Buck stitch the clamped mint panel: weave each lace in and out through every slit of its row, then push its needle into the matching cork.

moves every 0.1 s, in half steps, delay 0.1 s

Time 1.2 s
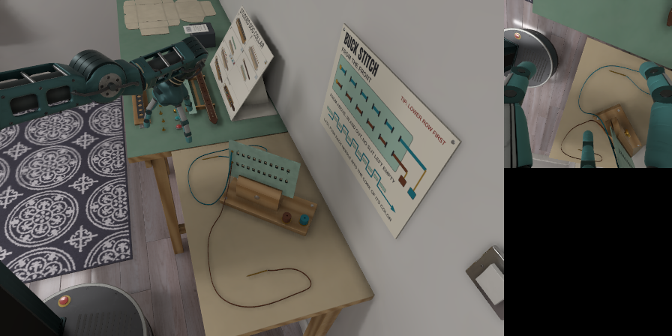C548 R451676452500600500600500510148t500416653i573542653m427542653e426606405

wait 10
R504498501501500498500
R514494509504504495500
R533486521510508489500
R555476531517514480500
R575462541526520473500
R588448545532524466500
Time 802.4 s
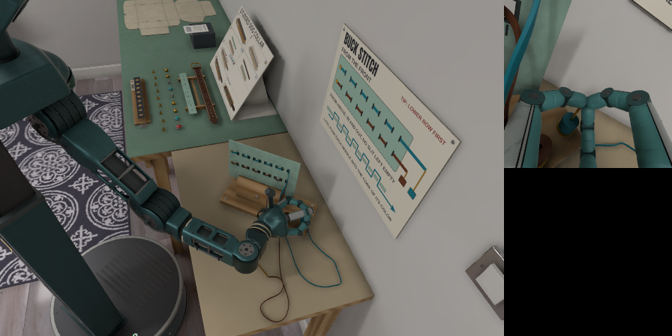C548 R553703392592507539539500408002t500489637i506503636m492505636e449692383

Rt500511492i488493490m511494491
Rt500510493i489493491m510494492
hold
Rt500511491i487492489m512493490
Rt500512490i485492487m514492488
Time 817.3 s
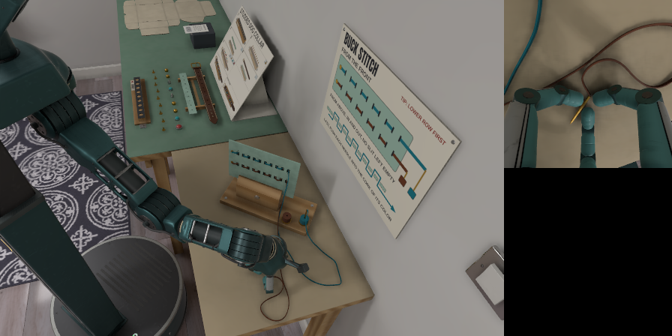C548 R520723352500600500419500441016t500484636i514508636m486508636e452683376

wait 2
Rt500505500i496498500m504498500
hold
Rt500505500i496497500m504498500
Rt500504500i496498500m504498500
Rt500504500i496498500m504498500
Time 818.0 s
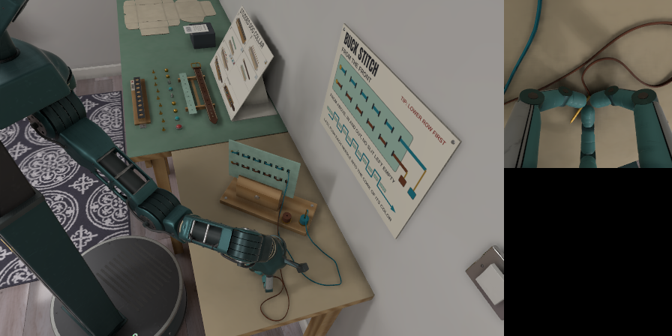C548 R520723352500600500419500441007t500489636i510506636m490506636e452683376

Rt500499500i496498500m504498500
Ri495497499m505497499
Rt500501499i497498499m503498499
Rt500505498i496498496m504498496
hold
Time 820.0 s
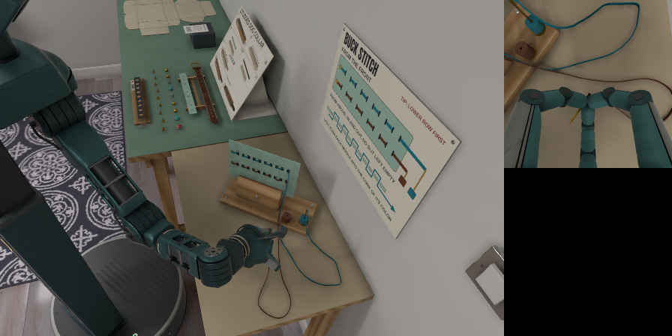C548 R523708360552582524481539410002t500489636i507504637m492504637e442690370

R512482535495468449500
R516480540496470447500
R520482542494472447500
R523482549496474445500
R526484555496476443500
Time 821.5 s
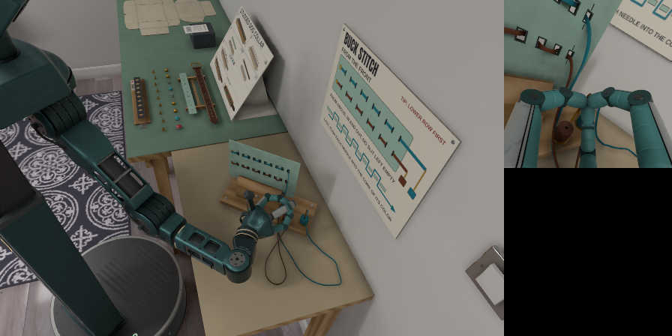C548 R539697394581500558558500419002t500489636i507504637m492504637e446693380

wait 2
R502504500500500502500
R502510500499500506500
R502514502
R502512502
R502510500
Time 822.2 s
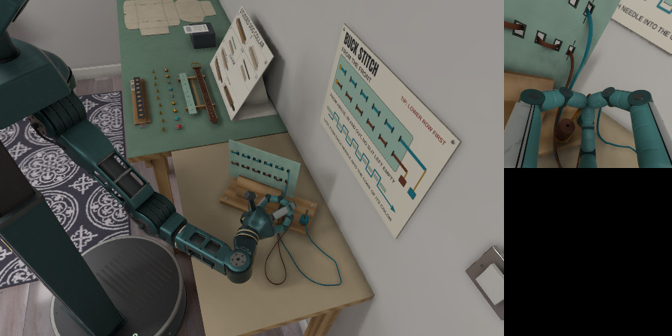C548 R539699394581502558558501419002t500489636i507504637m492504637e446693380

R500510500
R498510500
R500510500
R500506500
hold
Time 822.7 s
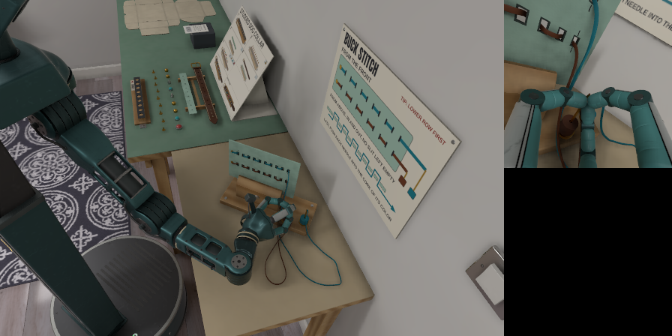C548 R539702394581502558558502419002t500489636i507504637m492504637e446692380

hold
hold
R500504500
R500508500
R500510500
R500512500
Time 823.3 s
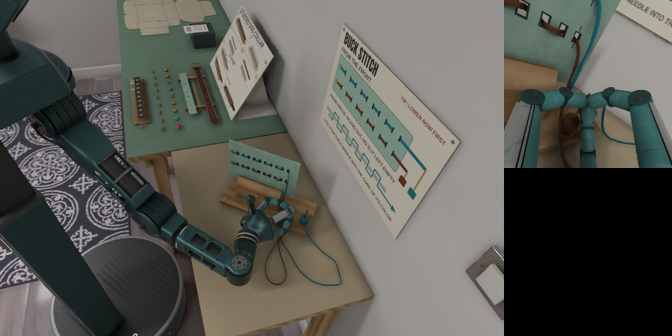C548 R539703394581502558558502419002t500489636i507504637m492504637e447692380

R500512500
R500510500
hold
R502506500500500502500
hold
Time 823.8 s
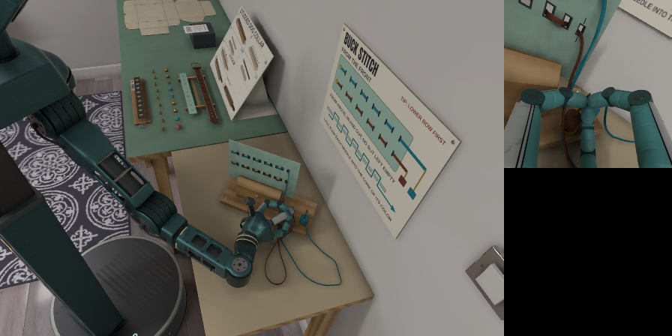C548 R539705394581502558558501419002t500489636i508504637m492504637e447691379

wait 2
Rt500502498i498499497m501499497
Rt500498500i503502499m497502499
Rt500495500i506504500m494504500
Rt500494501i506504501m494504501
hold
Rt500499500i502501500m498501500
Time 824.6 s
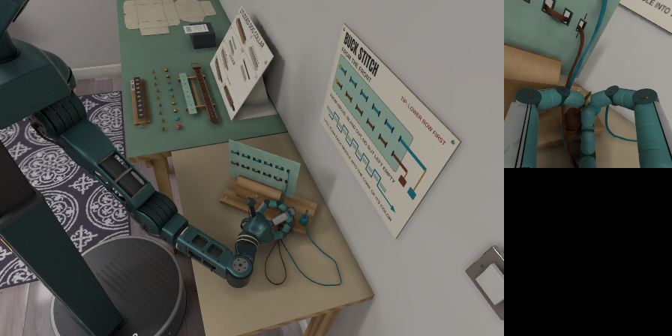C548 R539706394581503558558502419013t500485636i512507636m488507636e447691379

hold
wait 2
R498498500
R492498495
R485496490
R478496484
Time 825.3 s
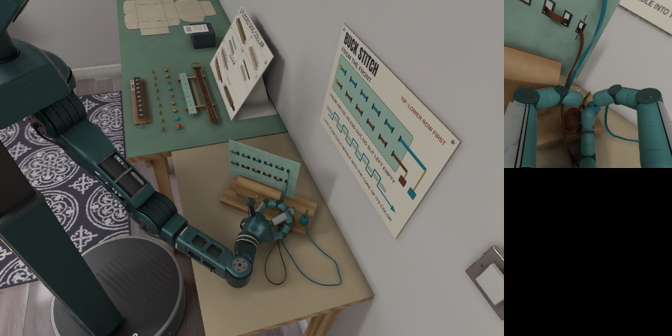C548 R539705393581503558558502419016t500484636i514508637m486508636e447692379

R474498479
R476492475500502502500
R481482470499504506500
R486462458499506512500
R486446446500510520500
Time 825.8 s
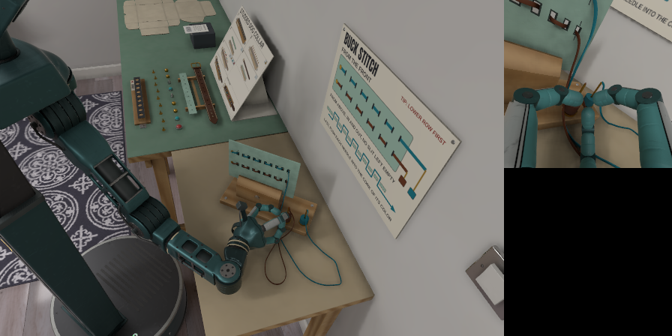C548 R533703387582505557557503418016t500484636i514508637m486508636e442696378

R477430435501516526500
R463420432501518528500
R446414436501520530500
R434414443503522532500
R420420455504524535500
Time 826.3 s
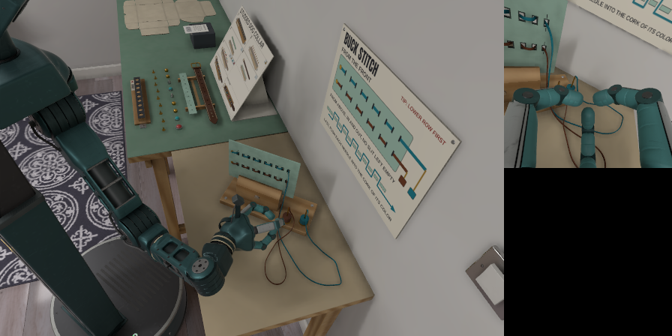C548 R525685370586525545543514411016t500484636i514508637m486508636e437695371

R409426466506526535500
R399438481506526535500
R392446495508526535500
R393458505509526533500
R398470513507526531500
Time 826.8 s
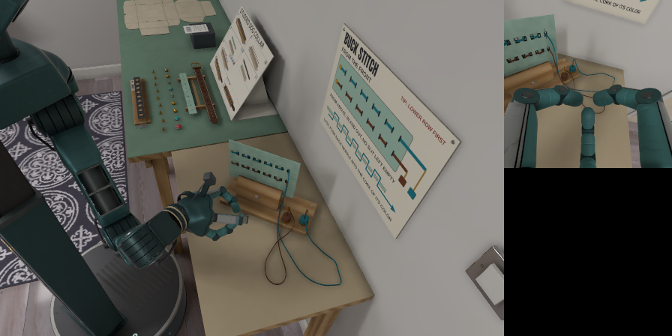C548 R500667362582550526513528405016t500484636i514508637m486508636e429694363

R414484519507524525500
R430492519508520521500
R450498515506514517500
R467500511503508510500
R483500506
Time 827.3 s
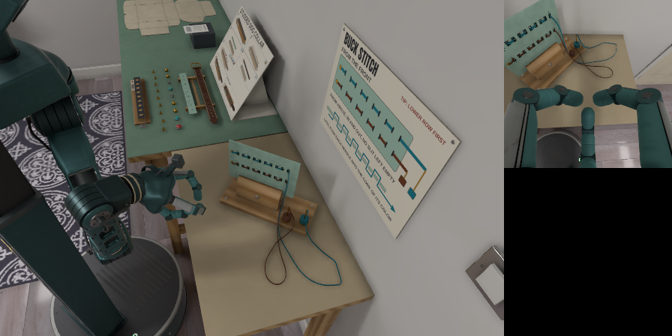C548 R478663366574566513487533407016t500484636i514508637m486508636e423694358

hold
hold
hold
hold
hold
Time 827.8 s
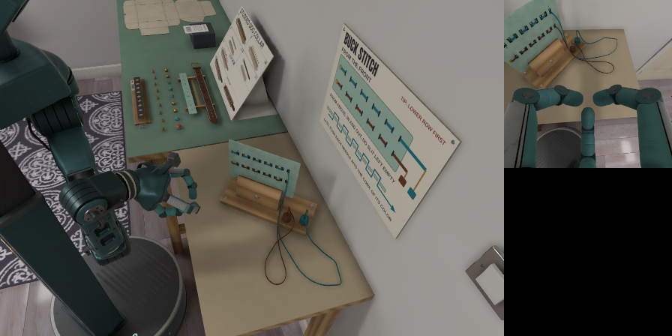C548 R476663366573568512485533407016t500484636i514508637m486508636e423694358

hold
hold
hold
hold
hold
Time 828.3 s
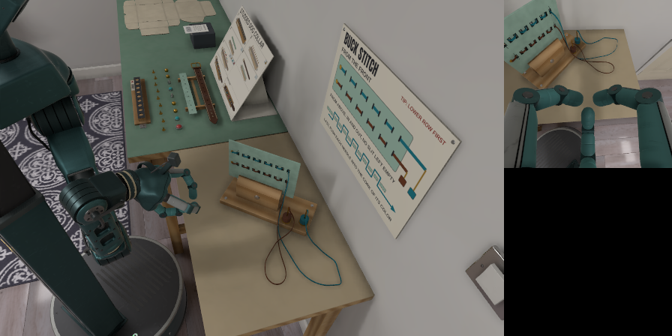C548 R476663367573567513485533407016t500484636i514508637m486508636e423694358

done
